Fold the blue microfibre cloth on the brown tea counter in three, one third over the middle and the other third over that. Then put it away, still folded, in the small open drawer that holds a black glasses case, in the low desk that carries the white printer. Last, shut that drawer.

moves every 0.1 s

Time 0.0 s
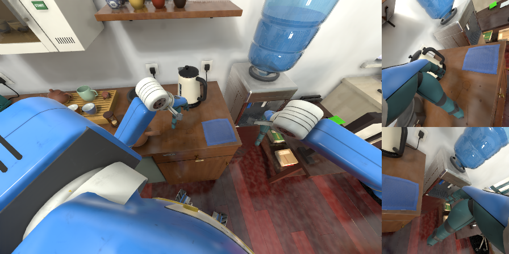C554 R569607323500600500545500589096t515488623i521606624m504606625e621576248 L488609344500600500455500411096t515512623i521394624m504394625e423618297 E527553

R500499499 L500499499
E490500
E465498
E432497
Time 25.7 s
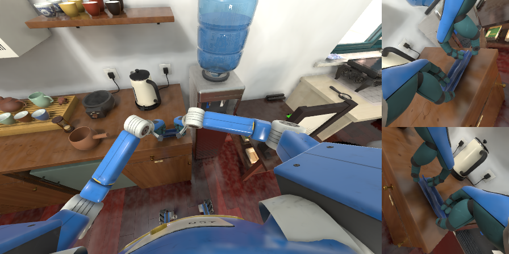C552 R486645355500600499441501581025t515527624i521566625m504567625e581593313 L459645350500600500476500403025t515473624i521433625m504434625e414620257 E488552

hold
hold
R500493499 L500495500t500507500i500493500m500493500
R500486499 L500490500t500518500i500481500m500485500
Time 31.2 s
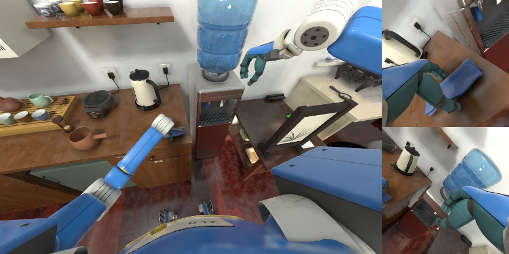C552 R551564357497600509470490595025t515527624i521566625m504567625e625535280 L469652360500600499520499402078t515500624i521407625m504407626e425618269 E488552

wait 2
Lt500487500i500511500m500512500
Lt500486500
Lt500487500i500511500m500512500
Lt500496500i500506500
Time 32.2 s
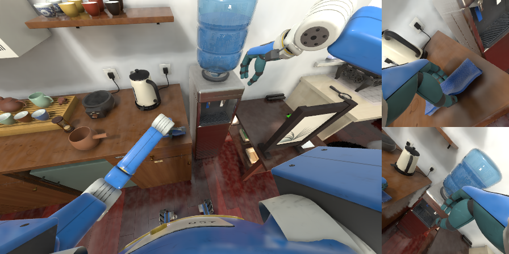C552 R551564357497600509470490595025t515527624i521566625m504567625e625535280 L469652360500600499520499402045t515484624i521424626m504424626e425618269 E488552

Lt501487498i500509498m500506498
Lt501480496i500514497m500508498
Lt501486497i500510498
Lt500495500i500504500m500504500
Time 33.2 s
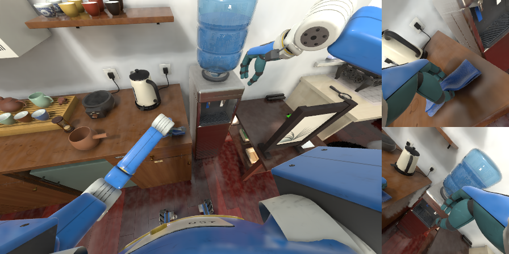C552 R551564357497600509470490595025t515527624i521566625m504567625e625535280 L469652360500600499520499402022t516472624i521435624m504435625e425618269 E488552

L499481499t500502501i500500501
L499470499
L500463499
L499459499e497489514
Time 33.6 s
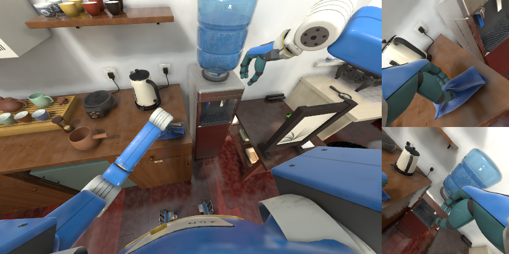C552 R551564357497600509470490595025t515527624i521566625m504567625e625535280 L469641360500600500520500402024t515474624i521435625m504436625e425616271 E488552

L499458499i500501500m500501501e497488515
L497460497500500500500t500507500i500491500m500490501e498489514
L496459495t500508500i500490500m500489500e498489513
L496471495
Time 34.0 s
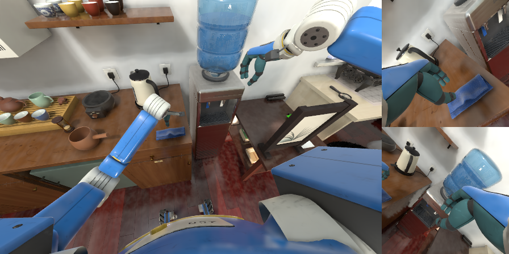C552 R551565357497600509470490595025t515527624i521566625m504567625e625535280 L469624359500600500519500402035t515479625i521428626m504428626e424612277 E488552

hold
hold
L499499499
L500502499t500511500i500489500m500489500
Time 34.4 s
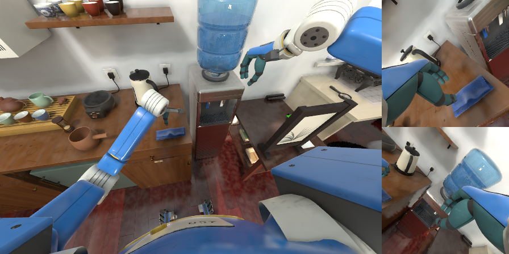C552 R551565357497600509470490595025t515527624i521566625m504567625e625535280 L468622359500600500519500402042t515482624i521425626m504424625e424611278 E488552

L501507499t500518500i500482500m500482500
L501513499501499500500
L501516500
L501519500
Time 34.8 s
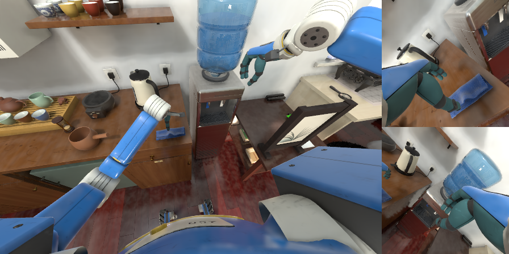C552 R551565357497600509470490595025t515527624i521566625m504567625e625535280 L469628359500600500520500402076t515499625i521407626m504407625e424613276 E488552

L501520500
L501521500
L501521499
L501519499
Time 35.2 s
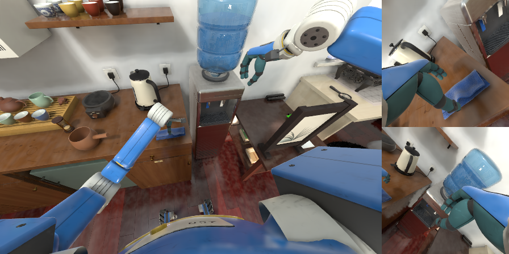C552 R551565357497600509470490595025t515527624i521566625m504567625e625535280 L470637359500600500520500402077t515500624i521407626m504407625e425615273 E488552

L500517499
L499516499
L499514499
L499513499
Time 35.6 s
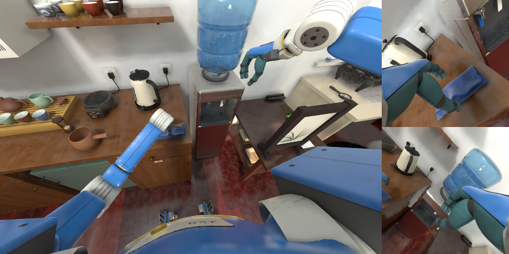C552 R551565357497600509470490595025t515527624i521566625m504567625e625535280 L470644359500600500520500402077t515500624i521407626m504407625e425617270 E488552

L499513499
L499513499
L500512499
L500510499
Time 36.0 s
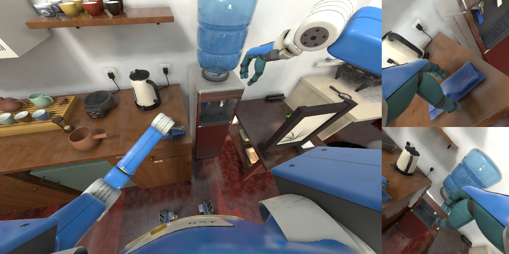C552 R551565357497600509470490595025t515527624i521566625m504567625e625535280 L470650359500600500520500402077t515500624i521407626m504407625e425618269 E488552

L499508499
L499505499
hold
hold
hold
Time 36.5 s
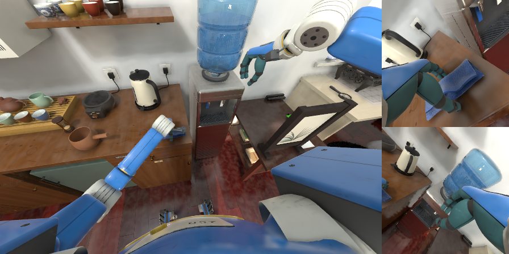C552 R551565357497600509470490595025t515527624i521566625m504567625e625535280 L470652359500600500520500402077t515500624i521407626m504407625e426619268 E488552

Lt500488500i500511500m500512500
hold
Lt500489500i500511500m500512500
Lt500490500i500511500m500512500
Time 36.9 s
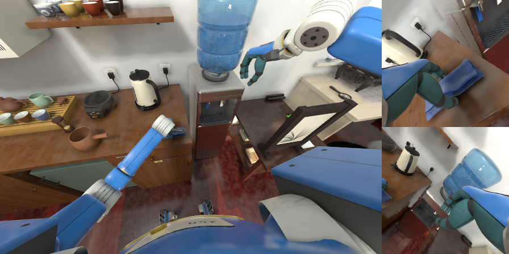C552 R551565357497600509470490595025t515527624i521566625m504567625e625535280 L470652359500600500520500402056t515489625i521418626m504418625e426619268 E488552

Lt500490500i500512500m500512500
Lt500491500i500512500m500512500
Lt500490500i500512500m500510500
Lt500490500i500506500m500505500
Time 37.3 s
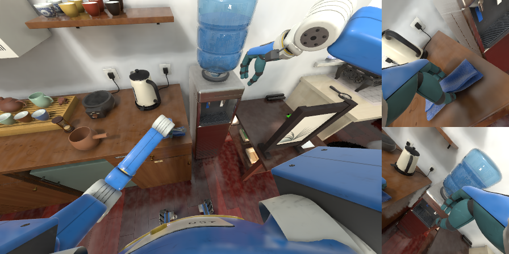C552 R551565357497600509470490595025t515527624i521566625m504567625e625535280 L470652359500600500520500402027t515476625i521434626m504434625e426619268 E488552

Lt500500499m500501500
Lt501490497i500509497m500505498
Lt502481494i499516495m500509497
Lt502476493i499517494m500510497
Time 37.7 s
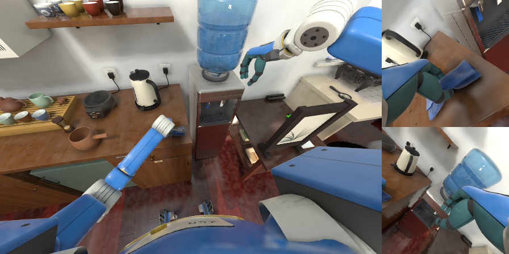C552 R551565357497600509470490595025t515527624i521566625m504567625e625535280 L470652359500600500520500402008t516465622i521443623m504440623e426619268 E488552

Lt501484495i500510497
Lt501489497m500504500
Lt500493498i500507498m500502500
Lt499496499i499505499m500502500
Lt499498500i499504500
L499497499t499500501i500502500m500501501
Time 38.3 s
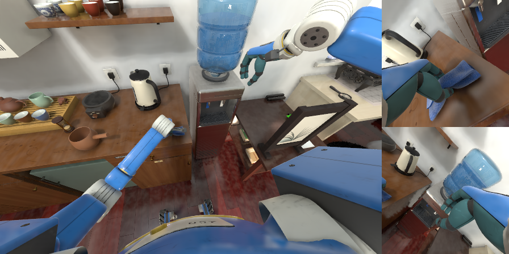C552 R551565357497600509470490595025t515527624i521566625m504567625e625535280 L470652359500600500520500402008t516466623i521443625m504442624e426619268 E488552

L499492499t499501501
L499486499
L500482499i500502500
L500477499t499499500e497493509
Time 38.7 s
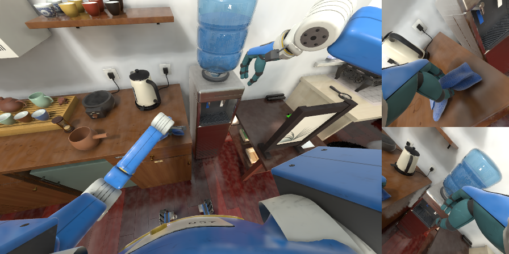C552 R551565357497600509470490595025t515527624i521566625m504567625e625535280 L470648359500600500520500402010t516468624i521443625m504443625e425618269 E488552

L500470499
L499464499
L499462499m500501500
L499459498
